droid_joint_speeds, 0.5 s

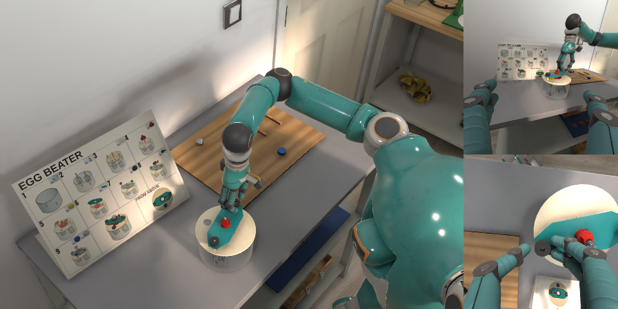R joints 93 68 -57 110 -82 99 -165, 451 -202 143, 0 0 -100, 66 75 0, 30, tips 0 -24 146, 12 23 147, -12 23 147. L joints 24 41 18 117 -69 66 -135, 454 196 198, 36 -93 -7, -93 -37 0, 126, tips 0 75 145, 12 -74 147, -12 -74 147. Torso joints 449. Base. Camera 574 609 1170, -9 -69 -72, -99 14 0

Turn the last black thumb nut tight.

[0.01, 0.00, 0.00, 0.00, 0.01, 0.00, 0.24, 0.85, 0.000, 0.012, 0.000, 0.000, -0.012, 0.000, 0.000, -0.010, 0.000, 0.00, 0.00, 0.00, 0.00, 0.00, 0.00, 0.00, 0.00, 0.000, 0.000, 0.000, 0.000, 0.000, 0.000, 0.000, 0.000, 0.000, 0.000, 0.000, 0.000, 0.000]
